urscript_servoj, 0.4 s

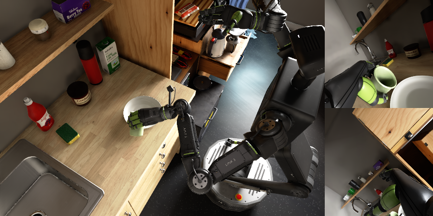R joints 125 19 -64 114 -130 81 -19, 383 100 510, 41 91 -4, 91 -41 5, 96, tips 15 -12 123, 21 106 124, 4 106 125, -13 107 122, -28 104 102. L joints 54 57 -49 117 8 -93 87, 559 366 100, 52 20 -83, -57 -64 -51, 59, tips 15 -10 124, 21 -84 125, 4 -84 125, -13 -82 122, -28 -81 109. Torso joints 378. Camera 194 767 990, 28 -48 -83, -86 -50 0
servoj([2.1840, 0.3299, -1.1251, 1.9867, -2.2758, 1.4164, -0.3241]) # right
rq_move(0) # right
set_thumb([0.015, -0.012, 0.123]) # right
set_index([0.021, 0.106, 0.124]) # right
set_middle([0.004, 0.106, 0.125]) # right
set_ring([-0.013, 0.107, 0.122]) # right
set_little([-0.028, 0.104, 0.102]) # right
servoj([0.9411, 1.0020, -0.8554, 2.0495, 0.1448, -1.6275, 1.5230]) # left
rq_move(99) # left
set_thumb([0.015, -0.010, 0.124]) # left
set_index([0.021, -0.084, 0.125]) # left
set_middle([0.004, -0.084, 0.125]) # left
set_ring([-0.013, -0.082, 0.122]) # left
set_little([-0.028, -0.081, 0.109]) # left
set_torso([0.378])

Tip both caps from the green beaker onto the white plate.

servoj([0.9660, 0.9930, -0.9131, 2.0481, 0.1357, -1.6450, 1.4652]) # left
rq_move(139) # left
set_thumb([0.015, -0.025, 0.123]) # left
set_index([0.021, -0.077, 0.125]) # left
set_middle([0.004, -0.078, 0.125]) # left
set_ring([-0.012, -0.081, 0.122]) # left
